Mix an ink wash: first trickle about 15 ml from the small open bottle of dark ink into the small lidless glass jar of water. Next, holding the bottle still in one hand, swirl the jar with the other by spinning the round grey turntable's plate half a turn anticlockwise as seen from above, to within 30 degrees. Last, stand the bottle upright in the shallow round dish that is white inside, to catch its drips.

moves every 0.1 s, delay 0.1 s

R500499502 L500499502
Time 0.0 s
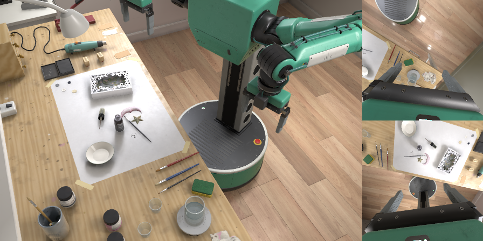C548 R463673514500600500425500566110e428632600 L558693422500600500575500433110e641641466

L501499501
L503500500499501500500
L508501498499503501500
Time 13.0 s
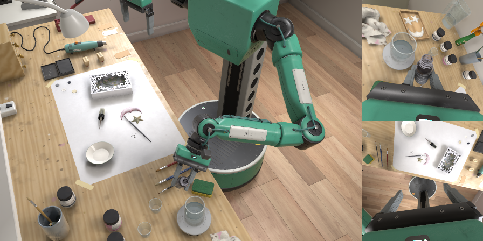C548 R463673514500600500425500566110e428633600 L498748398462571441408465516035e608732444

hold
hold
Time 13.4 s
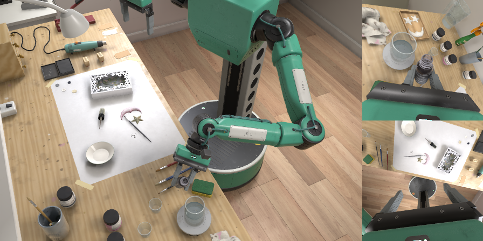C548 R463673514500600500425500566110e428633600 L498748398462571441408465517035e608732444

hold
hold
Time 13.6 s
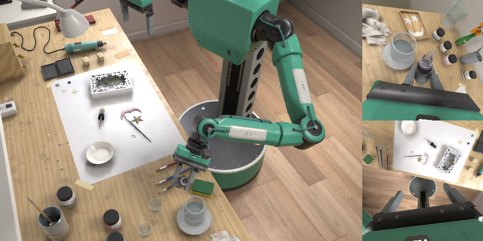C548 R463673514500600500425500566110e428633600 L498748398462571441408465517035e608732444

hold
hold
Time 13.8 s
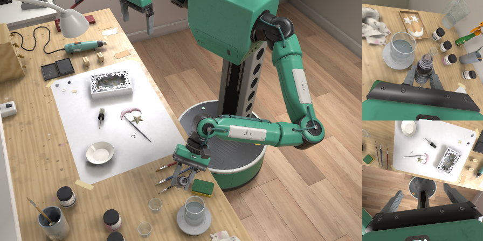C548 R462673514500600500425500566110e428633600 L498748398462571441408465517035e608732444

R505505497497498500460 L501502499507499504500
R510511491495496501460 L502504497513499508500
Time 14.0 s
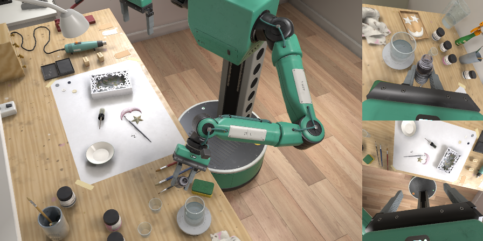C548 R463673514500600500425500566110e428633599 L497748398462571441408464516035e608732444

R515516487493493501460 L504504495516500510500
R517518485491492501460e498504492 L504502495516500510500
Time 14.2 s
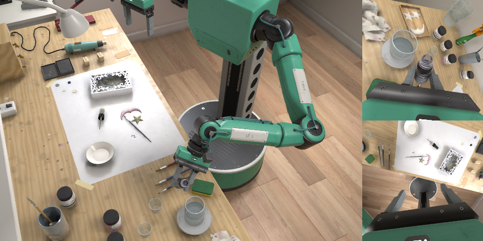C548 R465676511499600495423502563073e427634598 L498749397457575449411457511035e610733444

R517520485490492501500 L504498495517500510500
R515521486490491502500 L503493496517500510500e501504502
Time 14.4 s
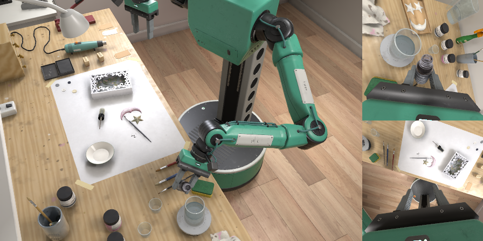C548 R469680508499599489419506558044e427634597 L499750396452577458414449505035e611733445

R513520488490491502500 L502491497516500510500e500505502
R513519488490491501500 L501492499516500510500
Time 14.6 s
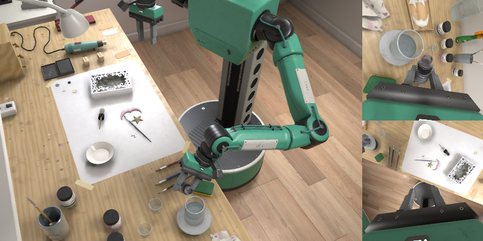C548 R472685505498598482415508552044e426636595 L499748395446578468418443499035e612734445

R512519489490491501500 L500492501516500510500
R512519490490491501500 L499493502516500510500
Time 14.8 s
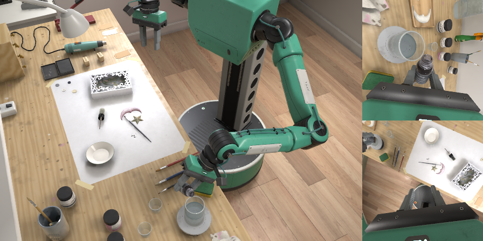C548 R474689502499597475412511546044e425638594 L500747394440577477422438492035e612734445

R511519490490492502500 L498494503516500510500
R510519490490492502500e496509495 L499494504516500510500
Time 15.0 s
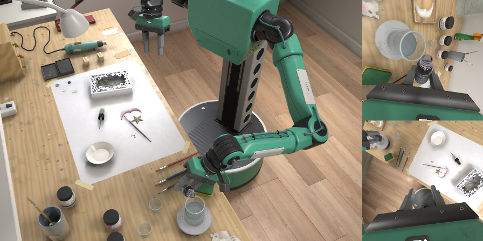C548 R477693499500595468409513539044e424640593 L499746395435575486427433484035e612735446

R509519490490492501500e496509496 L499495504513500508500
R509519491491491501500 L500496502509500505500
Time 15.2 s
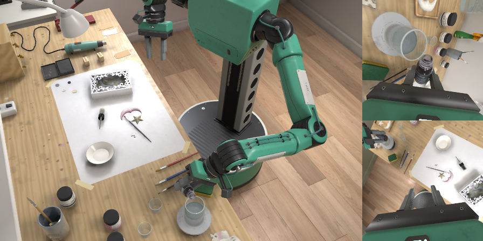C548 R479697497500592462407514533044e423641593 L499745395430571495432431476035e612737446

R509518492491491501500 L499497502505500503500
R509518492490491502500 L499498502503500502500
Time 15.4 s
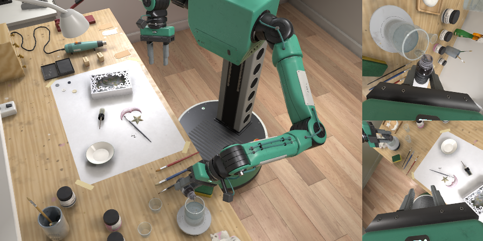C548 R481701495502590456405515526044e422644592 L499745395428569499434430473035e611737446

R509519492490492501500 L500498502502500501500
R509518492490492501500 L500498501502500501500
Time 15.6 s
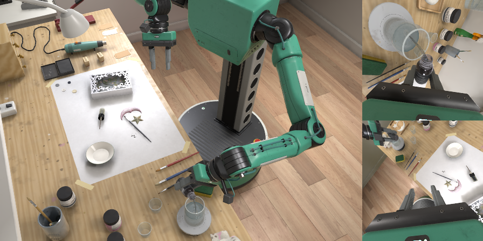C548 R483706492505585448403516517044e420646591 L499745395427568500435430471035e611737447

R508519492490491501500 L500498501502500501500
R508519492490491502500 L500498502502500501500
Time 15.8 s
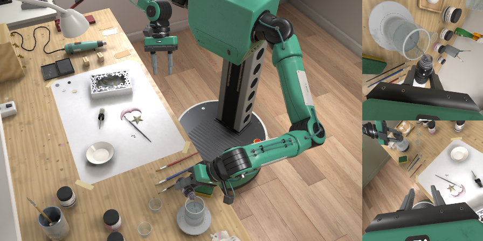C548 R484709490507583444402516512044e419649589 L499744395426568501435430470035e611737447

R508519492490491502500e495514492 L500497502502500501500
R509519492490491501500 L500497502502500502500
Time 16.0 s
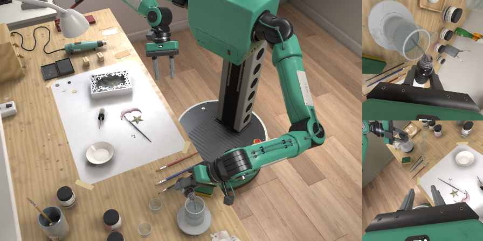C548 R486714488509579439401515504044e418652588 L499744395426567502436430469035e611737447

R508519492490492501500 L500498502502500502500
R508520492491492501500 L500498502502500501500
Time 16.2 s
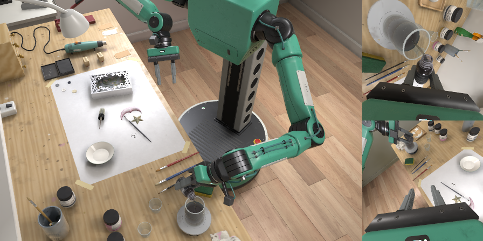C548 R488718486513574434401514497044e417656586 L499744395425566503437429468035e611738447

R508519492490491502500 L499497501502500501500
R508519492490491502500 L500497501502500501500
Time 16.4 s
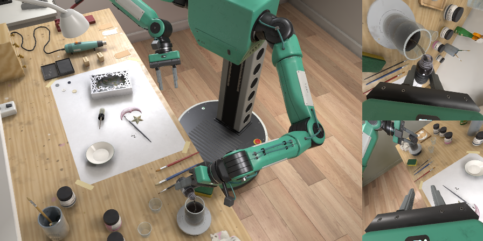C548 R490723484517569429401512488044e415661584 L499744395424565504437430466035e611738447

R508521492490492501500 L500498502502500501500
R508522491491492501500 L501498501502500501500
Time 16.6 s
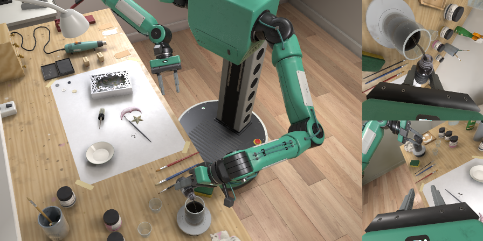C548 R491726482520565427402510483044e413668583 L499744396424565505438430466035e610738447

R508522491490491502500 L500498501502500502500
R508522490490491502500
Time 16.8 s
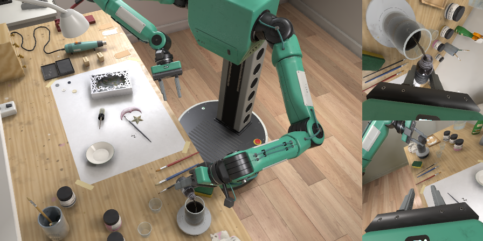C548 R493732479525559423404507475044e412676581 L499744395423563507439429464035e610738447

R508523490490491501500 L500500502495500497500
R508523489491492501500 L501502501488500493500
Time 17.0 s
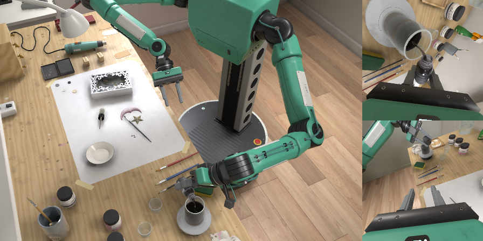C548 R495736477528555421405505470044e411684580 L499744395423563506439429464035e611738447

R507521491492493501500 L501503500484500491500
R506516492494495501500e500537498 L501503500484500491500e499497498
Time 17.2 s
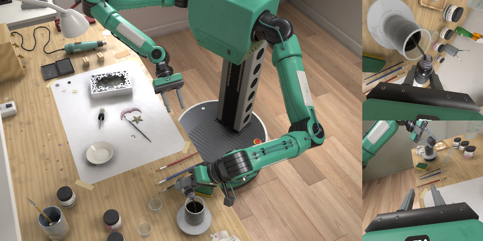C548 R496742474533549420407502463044e411692579 L499745395428569498433430474035e611737447

R503508496496497500500 L501503499485500491500e500493497
L502503499485500490500
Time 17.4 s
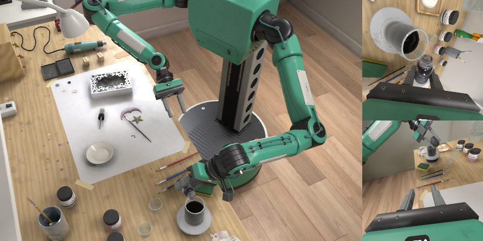C548 R497745473535547419408500460044e411699579 L499746395433573490429432481035e612736446

L502502499484500490500
R501499502 L501503501484500491500
